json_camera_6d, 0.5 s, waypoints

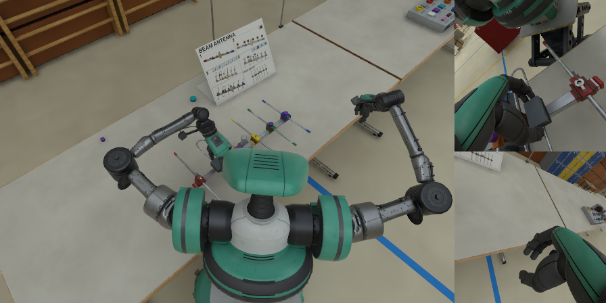R 529 -140 1225, 2 59 81, 6 -81 59, 27, tips 15 26 124, 24 68 125, 6 68 125, -10 40 66, -22 39 60. L -36 46 1235, 2 59 81, -67 -59 45, 52, tips 14 -13 124, 24 -80 125, 6 -80 125, -10 -43 56, -22 -41 51. Base. Camera 1157, -2 -59 -81
{"right": {"position": [0.529, -0.140, 1.225], "rotation": [-0.998, -0.036, 0.057, 0.063, -0.808, 0.586], "gripper": 0.027, "thumb": [0.015, 0.026, 0.124], "index": [0.024, 0.068, 0.125], "middle": [0.006, 0.068, 0.125], "ring": [-0.010, 0.040, 0.066], "little": [-0.022, 0.039, 0.060]}, "left": {"position": [-0.036, 0.046, 1.235], "rotation": [-0.741, 0.553, -0.382, -0.672, -0.590, 0.449], "gripper": 0.052, "thumb": [0.014, -0.013, 0.124], "index": [0.024, -0.080, 0.125], "middle": [0.006, -0.080, 0.125], "ring": [-0.010, -0.043, 0.056], "little": [-0.022, -0.041, 0.051]}, "base": [0.000, 0.000, 0.000]}

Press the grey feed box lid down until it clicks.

{"right": {"position": [0.529, -0.140, 1.225], "rotation": [-0.998, -0.036, 0.057, 0.063, -0.808, 0.586], "gripper": 0.027, "thumb": [0.015, 0.026, 0.124], "index": [0.024, 0.068, 0.125], "middle": [0.006, 0.068, 0.125], "ring": [-0.010, 0.040, 0.066], "little": [-0.021, 0.039, 0.059]}, "left": {"position": [-0.036, 0.046, 1.235], "rotation": [-0.741, 0.553, -0.382, -0.672, -0.590, 0.449], "gripper": 0.058, "thumb": [0.015, -0.010, 0.124], "index": [0.024, -0.082, 0.125], "middle": [0.006, -0.083, 0.125], "ring": [-0.010, -0.041, 0.064], "little": [-0.021, -0.039, 0.057]}, "base": [0.000, 0.000, 0.000]}
